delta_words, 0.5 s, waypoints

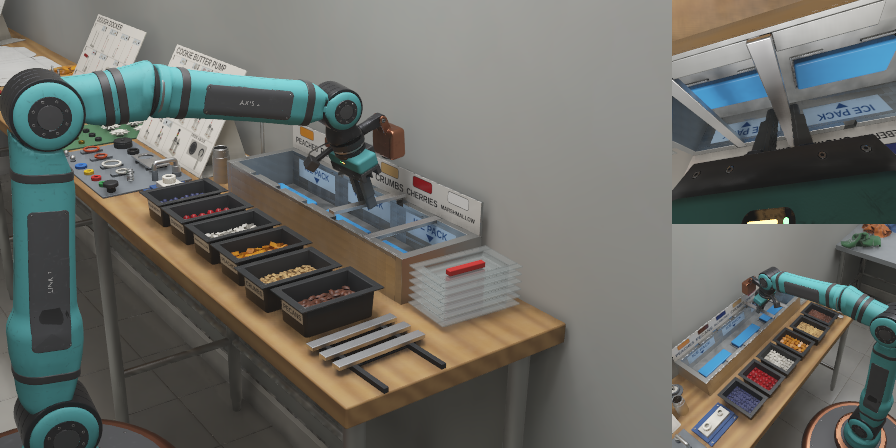R 60 666 1746, 28 94 19, -55 0 83, 19. Camera 782, 0 38 92, 100 1 0

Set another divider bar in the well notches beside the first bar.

R right 4 down 12 away 1 close 9
